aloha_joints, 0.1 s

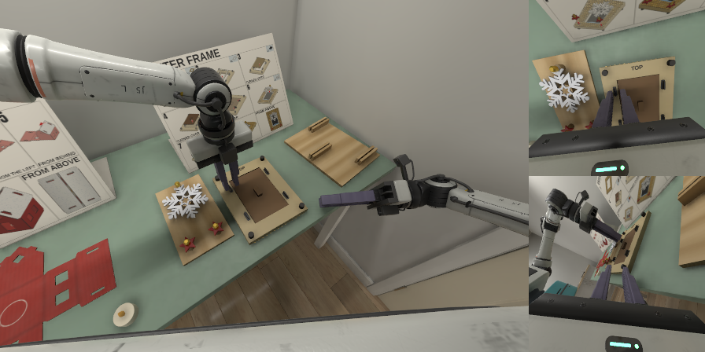R joints 38 68 -72 91 -14 61 -51, 393 -173 851, 6 99 -15, 36 -16 -92, 26. L joints 104 17 -117 91 -75 68 95, 470 65 848, 0 0 -100, 46 -89 0, 18. Torso joints 323. Base. Head -4 52. Camera 145 -5 1285, 62 -4 -79, -7 -100 0
[1.824, 0.304, -2.038, 1.585, -1.314, 1.187, 1.656, 0.14, 0.669, 1.186, -1.257, 1.588, -0.239, 1.060, -0.888, 0.20, 0.323, 0.000, 0.000, 0.000, -0.067, 0.906]

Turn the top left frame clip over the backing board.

[1.825, 0.308, -2.041, 1.584, -1.314, 1.192, 1.651, 0.14, 0.669, 1.186, -1.257, 1.588, -0.239, 1.060, -0.887, 0.20, 0.323, 0.000, 0.000, 0.000, -0.069, 0.906]
